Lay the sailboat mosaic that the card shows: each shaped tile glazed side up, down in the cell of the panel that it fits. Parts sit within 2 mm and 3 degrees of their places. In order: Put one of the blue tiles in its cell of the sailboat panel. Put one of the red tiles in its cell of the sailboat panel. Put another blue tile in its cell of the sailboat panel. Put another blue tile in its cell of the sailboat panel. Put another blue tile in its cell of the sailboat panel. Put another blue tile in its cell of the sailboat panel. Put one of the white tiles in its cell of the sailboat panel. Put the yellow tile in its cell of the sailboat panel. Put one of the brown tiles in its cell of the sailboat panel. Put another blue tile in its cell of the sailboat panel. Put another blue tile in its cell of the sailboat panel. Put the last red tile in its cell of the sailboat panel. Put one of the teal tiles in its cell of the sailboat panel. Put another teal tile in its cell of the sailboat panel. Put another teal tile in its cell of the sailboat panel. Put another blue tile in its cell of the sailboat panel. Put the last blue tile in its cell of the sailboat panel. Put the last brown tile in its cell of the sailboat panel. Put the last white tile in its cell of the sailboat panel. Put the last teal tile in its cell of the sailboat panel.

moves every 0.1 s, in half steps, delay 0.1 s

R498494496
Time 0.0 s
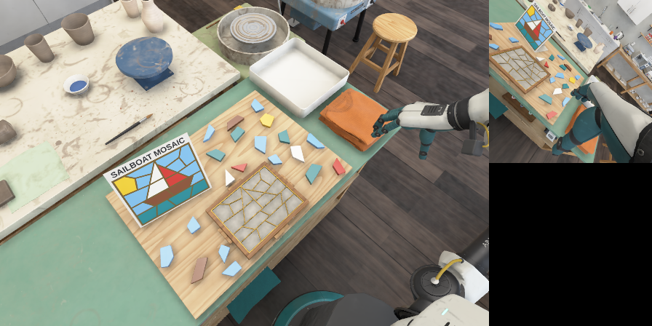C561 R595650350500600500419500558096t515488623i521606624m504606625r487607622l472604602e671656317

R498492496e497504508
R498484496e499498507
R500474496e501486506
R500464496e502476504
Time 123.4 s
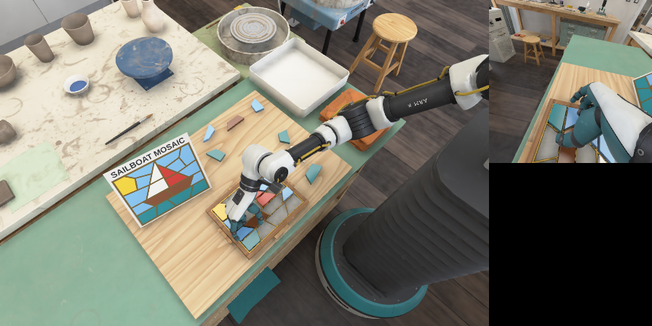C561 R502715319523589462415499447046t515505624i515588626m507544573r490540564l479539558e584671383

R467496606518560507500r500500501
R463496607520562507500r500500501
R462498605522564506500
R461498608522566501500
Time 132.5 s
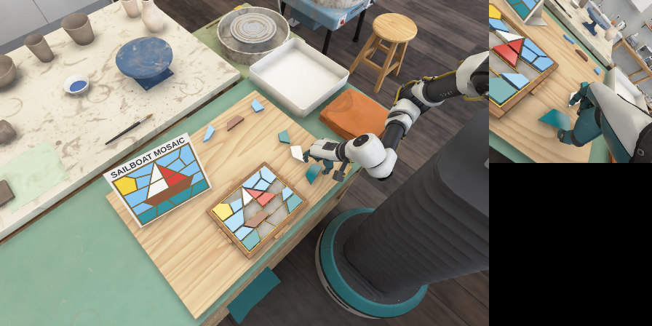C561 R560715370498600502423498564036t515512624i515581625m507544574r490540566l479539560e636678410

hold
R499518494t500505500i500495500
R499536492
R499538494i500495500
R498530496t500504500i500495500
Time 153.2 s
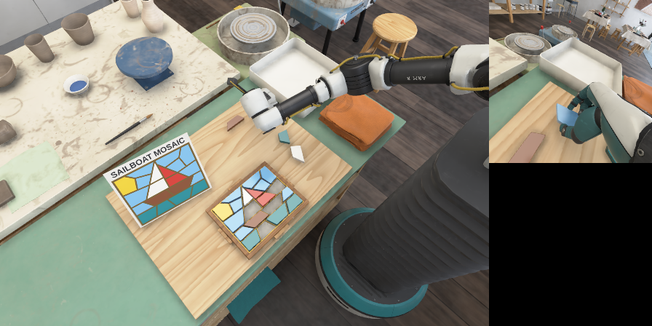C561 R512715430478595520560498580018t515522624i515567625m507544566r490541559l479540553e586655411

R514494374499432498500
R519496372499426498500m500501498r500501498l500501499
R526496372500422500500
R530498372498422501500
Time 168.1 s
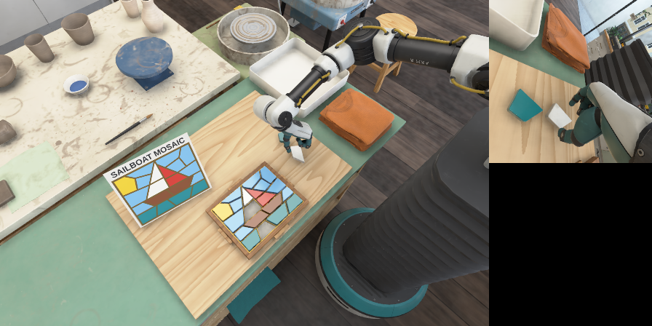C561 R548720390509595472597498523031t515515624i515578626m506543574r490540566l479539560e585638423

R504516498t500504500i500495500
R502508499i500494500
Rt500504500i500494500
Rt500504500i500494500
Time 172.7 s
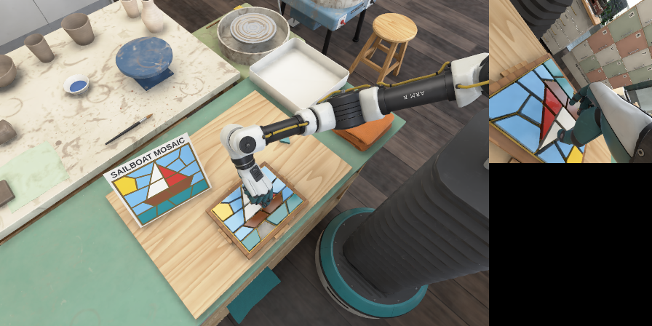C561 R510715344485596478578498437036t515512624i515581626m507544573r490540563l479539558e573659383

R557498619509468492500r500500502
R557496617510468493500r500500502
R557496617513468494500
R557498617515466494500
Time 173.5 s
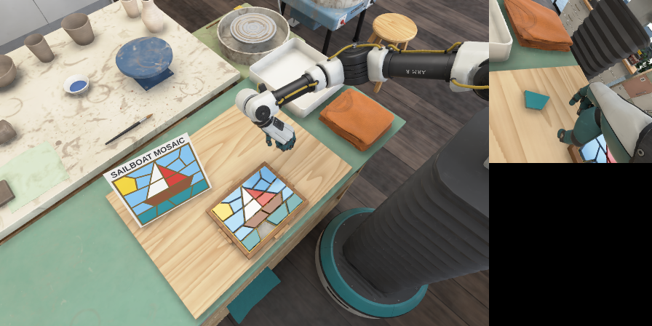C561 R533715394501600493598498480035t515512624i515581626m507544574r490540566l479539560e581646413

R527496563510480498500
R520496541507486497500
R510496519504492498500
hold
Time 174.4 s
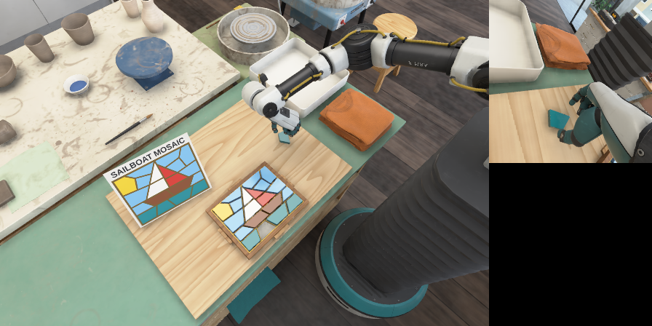C561 R537716407503600500600497494035t515512624i515581626m507544574r490540566l479539560e583639420

R500538500i500495500
R502528499t500504500i500495500
R504516498t500504500i500494500
R504506498t500504500i500494500
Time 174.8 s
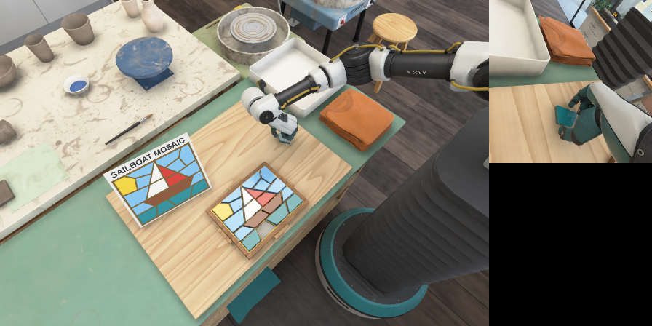C561 R537724407503600499600497494026t515518624i515574626m507544574r490540566l479539560e584648415

Rt500504500i500494500
R502498499t500504500i500494500
Rt499500500i500498500
Rt500505499i500493498m500500499l500500499
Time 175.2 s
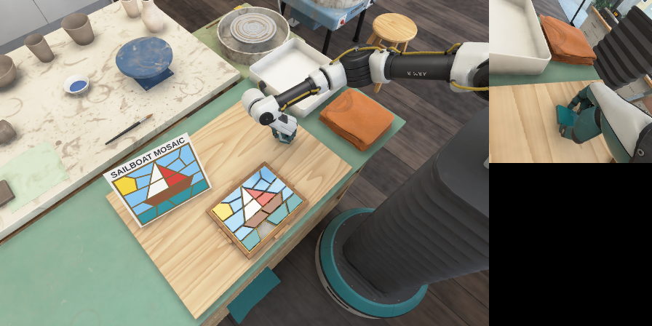C561 R537724407503600500600497494021t515521625i515569626m507544574r490540566l479539560e584650414

Rt501511498i502488497m500500497r500500497l501500497
R501492497t501515497i502485496
R503484497m500500497r500500497
R504474498t501516497i501485496m500500497r500500497l501500497
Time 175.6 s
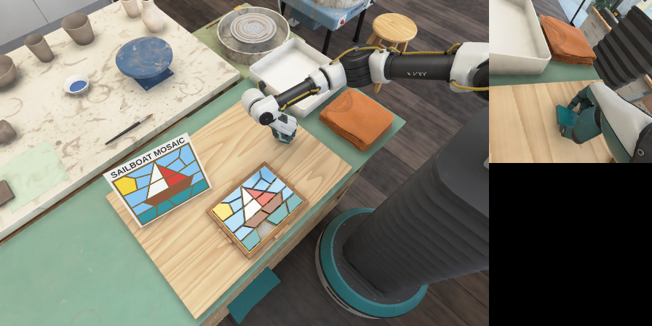C561 R537724407503600500600497494019t515521624i516568625m507544571r490540563l479539557e584650414

R504464498m500500497
R502458495501502502500m500500497r500500497
R496464469500512500500m500500497r500500497l500500498
R488474437500522500500
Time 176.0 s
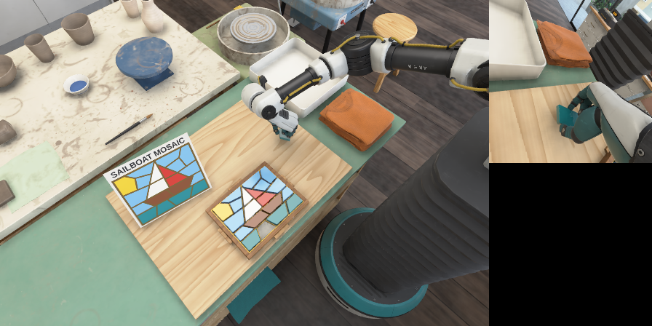C561 R537717407502600500600498493019t515522624i515568625m507544568r491540560l479539555e583642419

R481486404500530500500m500500497r500501498l500500498
R476492384500538500500
R474496374500540500500
R474496372500540500500m500501498r499501499l500501499
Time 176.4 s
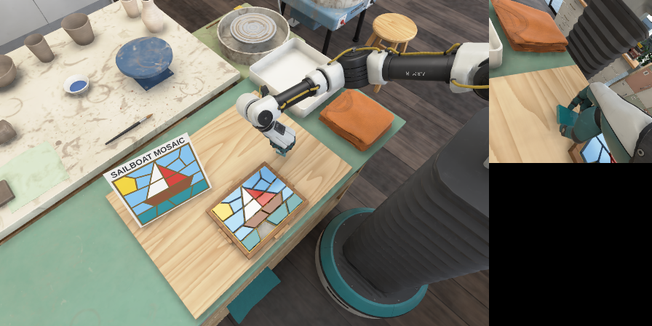C561 R532715386502600500595498469019t515522624i515568625m507544564r491540558l479539552e581648412

R472496373498540501500
R472496375498540501500
R473496377500538500500r500501499l500501499
R472496373500538500500
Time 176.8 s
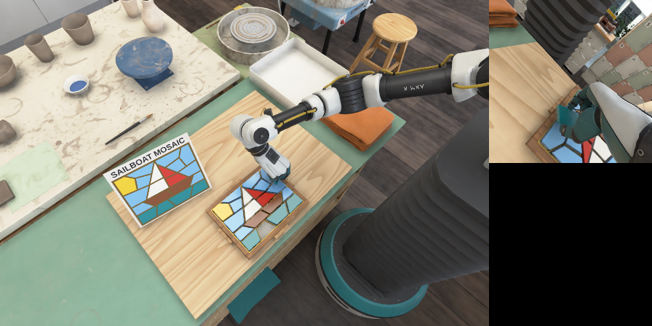C561 R526715359503600499582497443019t515522624i515568625m507545563r490541557l479540552e578658396

R470496374501536502500
R472496375499536503500r500502499l500501500
R477496390499532503500
R481496410501528502500
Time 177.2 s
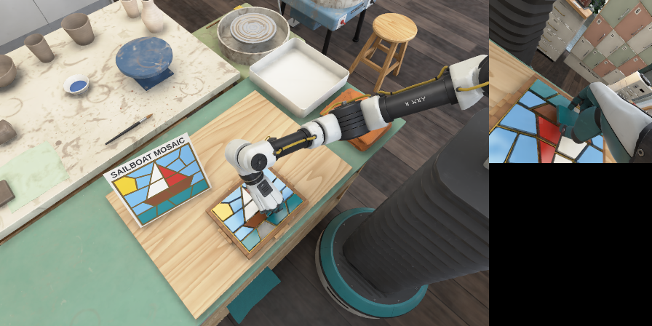C561 R520715333502600498565497424019t515522624i515568625m507545563r490543556l478542551e575664377

R486498432501520502500
R492502456499514503500
R498508479
R502512495
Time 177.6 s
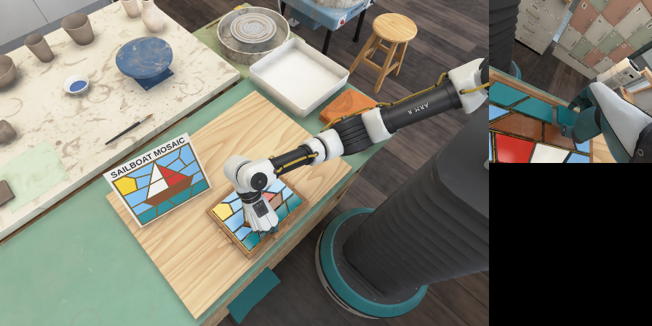C561 R516716320501600498554498416019t515522624i515568625m507545563r490543556l478542551e574664366

hold
hold
hold
R504500500500498500500
R504504500
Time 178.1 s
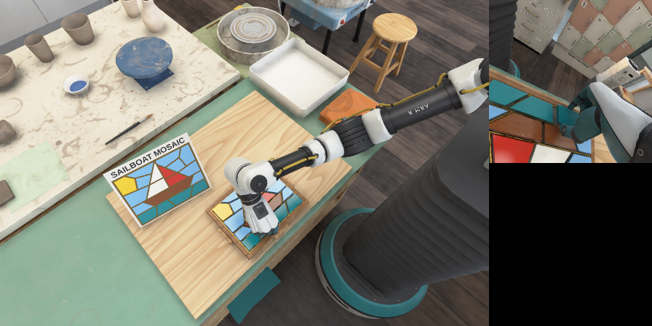C561 R516718320501600498554498416019t515522624i515568625m507545563r490543556l478542551e575665365

R504502498500498500500
Rt500515496
hold
hold
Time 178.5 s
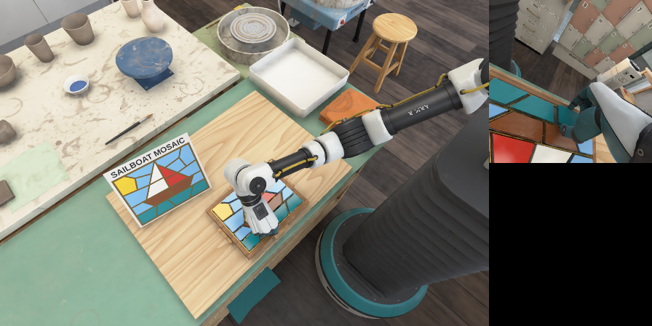C561 R517719320501600498555498416019t515522624i515568625m507545563r490543556l478542551e574664364

R504496500t500508499i501492499
R504498500500498500500t501500500i500499500
Rt500498500i500502500
R503496501t500496500i500504499
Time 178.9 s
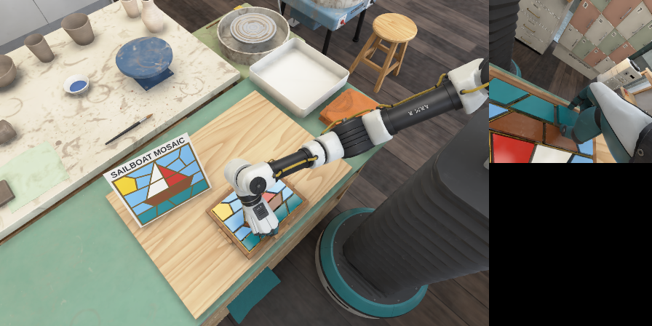C561 R517719320501600498555497417020t515522624i514569626m507545563r490543556l478542551e575664364

R503492501t500490500i500511499m500499503r500499502l500499501
R503486501t500484500i501516500m500499507r500496504l500500503
R504480500t500490500i501512500m499499508r500499505l500499504
R501472502t500497500i501505500m499499507r500499503l501497504
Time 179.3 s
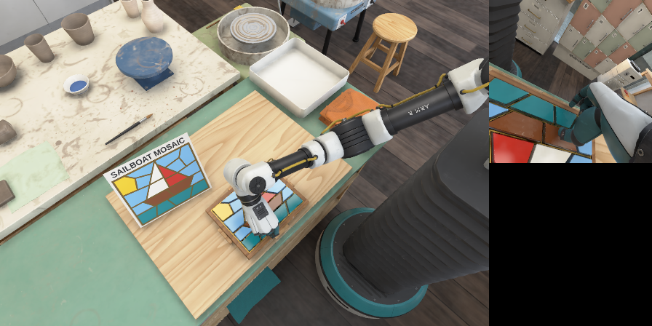C561 R517718320502600498556497417034t515512624i514579625m507544566r490542558l478541552e574664364

R487448510501506502500m500500505r500501505l501498505
R470424517501512502500m500500503
R461410525503516501500
R459412526503516501500r500500502l500500502
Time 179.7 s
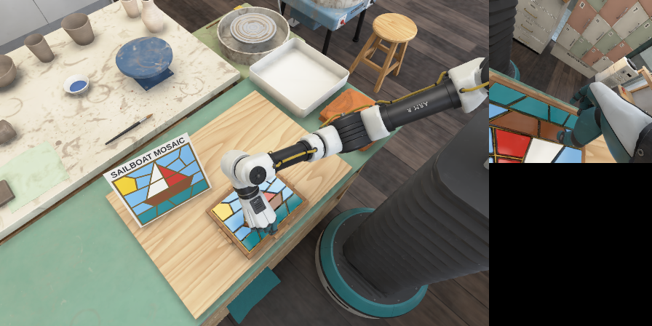C561 R513708322500600498552498415040t515509624i515584625m506543573r490541563l479539558e572662367

R466428521503514501500
R478450516502510499500r500499501
R492472508r500499501
hold
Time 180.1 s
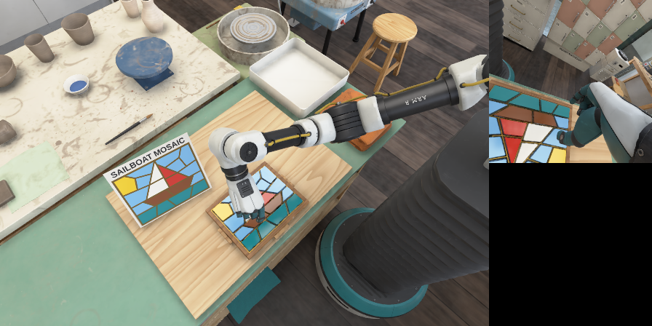C561 R506694326501600500543500410040t515509624i515584625m506543574r490541565l478539560e567655369

hold
hold
R502498499501522502500
R502498499501546502500
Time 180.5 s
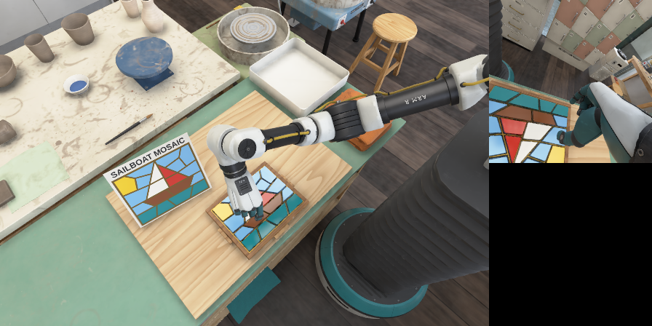C561 R505693327501600500542500409040t515509624i515584625m506543574r490540566l478539560e567654369

R505496502500566500500
R505494502498580501500
R504496500498586501500
R504496498498586501500
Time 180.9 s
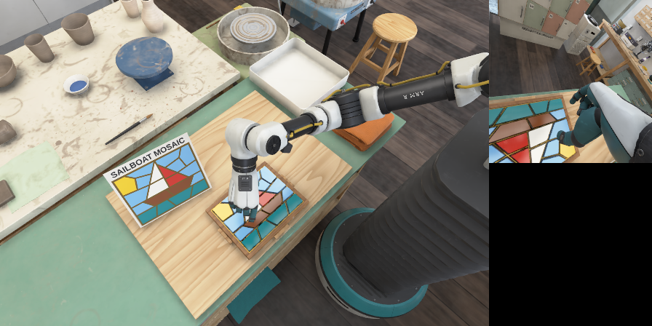C561 R505693327500600501492501400040t515509624i515584625m506543574r490540566l478539560e573659383

R503498497500586500500
R503498497500586500500
R503498497500590500500
R502498499501590502500
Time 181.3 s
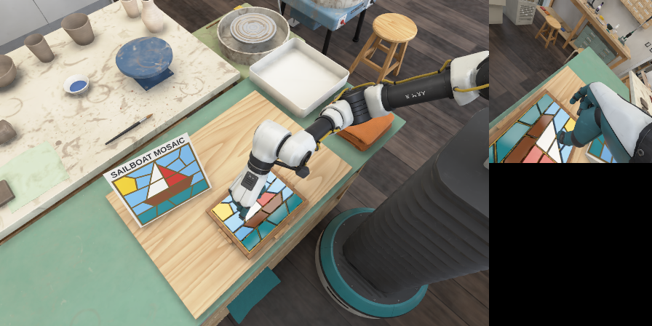C561 R505693327500600500435500424040t515509624i515584625m506543574r490540566l478539560e581665391

R502498499501584502500
R504498498502572499500
R503496497502552499500
R501498497502536499500
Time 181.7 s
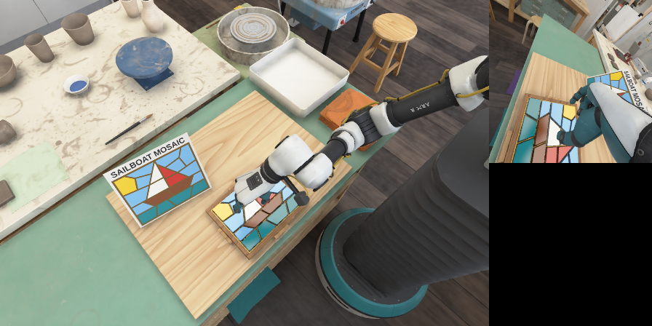C561 R505692327500600499404500471040t515509624i515584625m506543574r490540566l478539560e588675380

R502498499502518499500
R503498501
hold
hold
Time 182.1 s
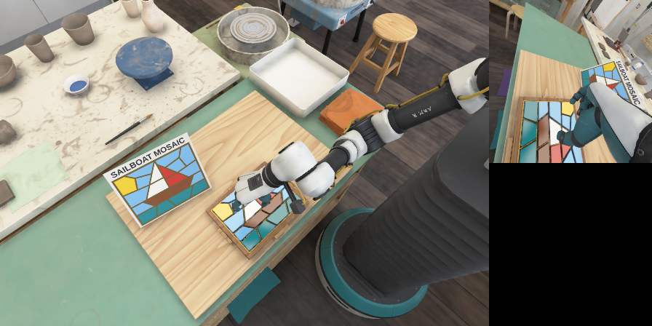C561 R505693327500600500402500482040t515509624i515584625m506543574r490540566l478539560e590677374

hold
hold
hold
hold
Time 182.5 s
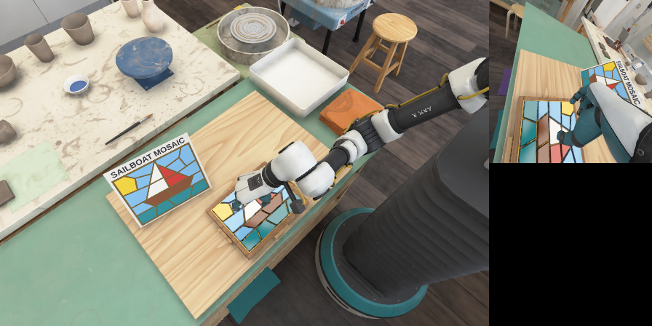C561 R505693327500600500402500482040t515509624i515584625m506543574r490540566l478539560e590677374

hold
hold
hold
hold
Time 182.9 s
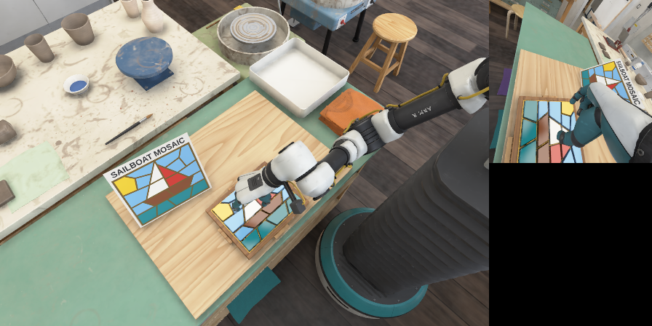C561 R505693327500600500402500482040t515509624i515584625m506543574r490540566l478539560e590677374

done
